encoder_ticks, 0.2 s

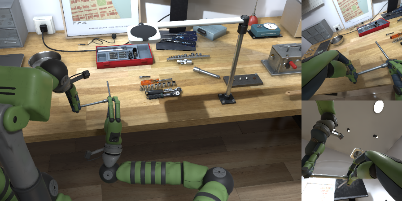R joints 1 95 63 122 -60 -97 -65, 426 252 905, 68 66 31, 2 -44 90, 4, tips 14 33 146, 24 54 144, 6 50 143. L joints 39 -43 31 133 -21 54 56, 328 327 901, 7 -13 -99, -52 -85 8, 0, tips 15 -38 145, 24 -46 144, 6 -46 145. Torso joints 167. Camera -140 -351 1628, 60 45 -66, 60 -80 0
2058,3134,2768,3441,1366,941,1313,4,14,33,146,24,54,144,6,50,143,2490,1558,2405,3560,1814,2663,2686,0,15,-38,145,24,-46,144,6,-46,145,167

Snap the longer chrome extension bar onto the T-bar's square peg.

2055,3135,2767,3442,1365,943,1313,0,18,51,145,21,38,137,6,47,142,2490,1560,2408,3558,1816,2661,2688,0,15,-36,144,24,-45,144,6,-45,143,168
